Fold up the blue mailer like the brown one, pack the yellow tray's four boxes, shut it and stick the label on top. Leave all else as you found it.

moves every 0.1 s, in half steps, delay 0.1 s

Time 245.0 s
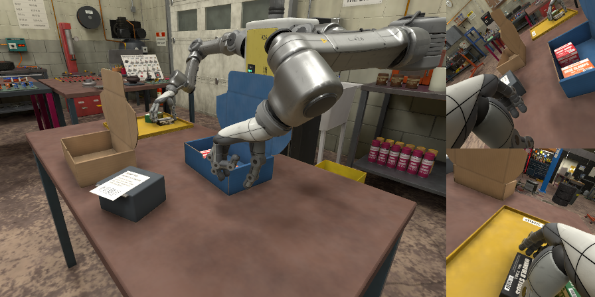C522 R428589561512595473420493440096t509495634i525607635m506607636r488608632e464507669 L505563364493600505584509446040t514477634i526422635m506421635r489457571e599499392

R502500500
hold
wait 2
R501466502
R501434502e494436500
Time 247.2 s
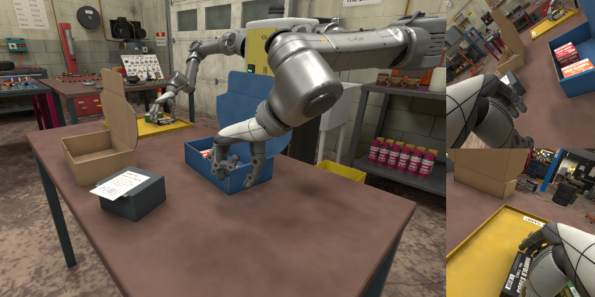C522 R428589561512595473421493440096t509495634i525607635m506607636r488608632e464508668 L505563364493600505584509446040t514477634i526422635m506421635r489457571e599499392

hold
R502466500
R501434502
R501418502500498500500
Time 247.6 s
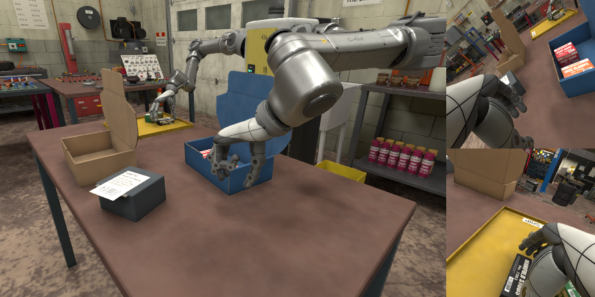C522 R428585561512595472421493440096t509495634i525607635m506607636r488608632e464506669 L505563364493600505584509446040t514477634i526422635m506421635r489457571e599499392

R501424502
R502452500
hold
R500498502
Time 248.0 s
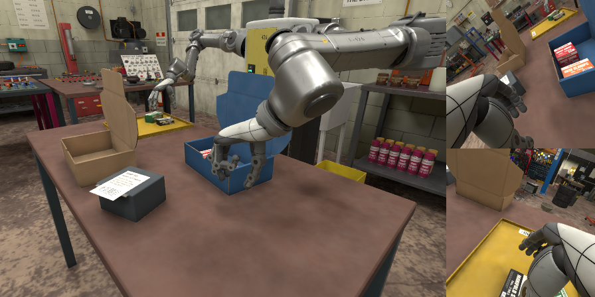C522 R428573561513595473421493439096t509495634i525607635m506607636r488608632e464493669 L506563364493600505584509446040t514477634i526422635m506421635r489457571e599499392

hold
R501502502
R501516502
R501534502
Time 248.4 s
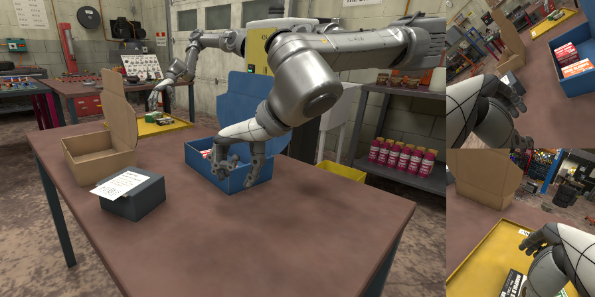C522 R428573561513595473421493439096t509495634i525607635m506607636r488608632e464493669 L505563364493600505584509446040t514477634i526422635m506421635r489457571e599499392

R500554502
R501564502498502500500e493552494
R501558502e497550495
R502544500
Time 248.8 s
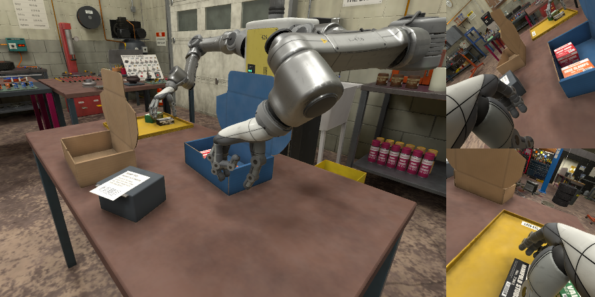C522 R427585561513595472421493440096t509495634i525607635m506607636r488608632e463502669 L505563364493600505584509446040t514477634i526422635m506421635r489457571e599499392

R501526502
hold
hold
hold
R502464500
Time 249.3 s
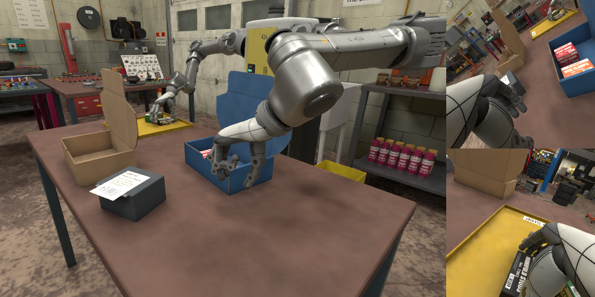C522 R428589561513595472420493440096t509495634i525607635m506607636r488608632e464508668 L505563364493600505584509446040t514477634i526422635m506421635r489457571e599499392

R501432502
R501416502
R502422500
R502448500
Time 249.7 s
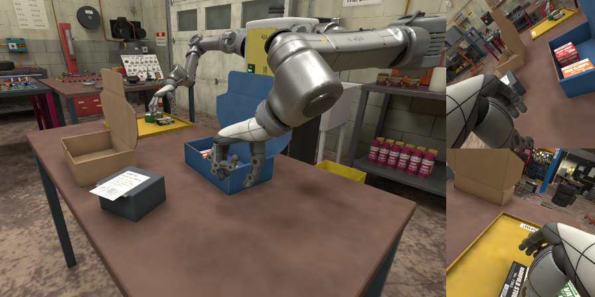C522 R427578561513595472420493440096t509495634i525607635m506607636r488608632e464498669 L505563364493600505584509446040t514477634i526422635m506421635r489457571e599499392

hold
hold
hold
hold
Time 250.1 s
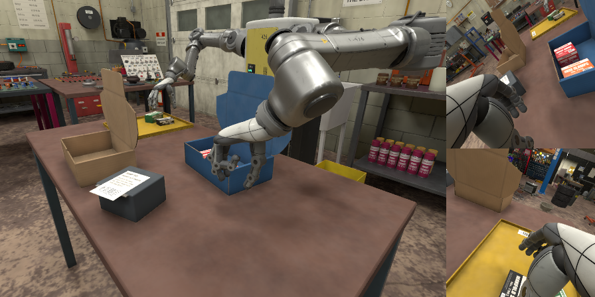C522 R428572561513595472420493440096t509495634i525607635m506607636r488608632e464493669 L505563364493600505584509446040t514477634i526422635m506421635r489457571e599499392

R501516502
R501536502
R501558502502500500500
R502566500
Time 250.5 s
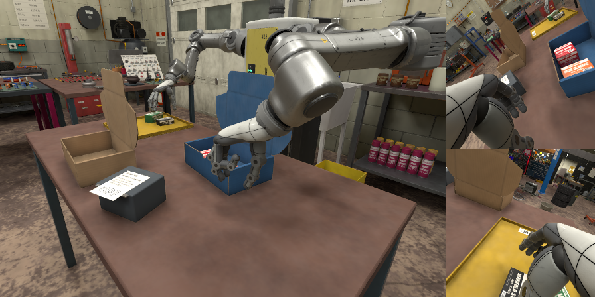C522 R428576561513595472420493440096t509495634i525607635m506607636r488608632e464496669 L505563364493600505584509446040t514477634i526422635m506421635r489457571e599499392

R501562502
R501548502e497540495
R501526502e495518495
hold
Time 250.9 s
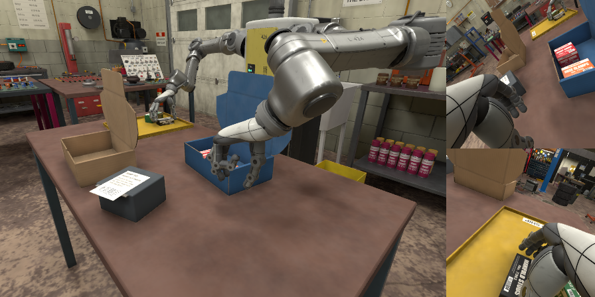C522 R428588561513595473420493440096t509495634i525607635m506607636r488608632e463507668 L505563364493600505584509446040t514477634i526422635m506421635r489457571e599499392

hold
R502498500
R502492500
R502466500
